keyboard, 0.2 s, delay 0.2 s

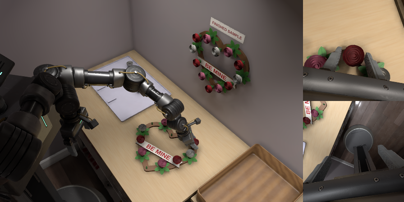R -272 772 547, 0 100 0, -22 0 -98, 110. L 205 1144 782, 50 86 5, 9 0 -100, 54. Base. Camera 1190, -1 72 69, 100 2 0

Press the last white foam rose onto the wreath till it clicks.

L> r26 w5 x1
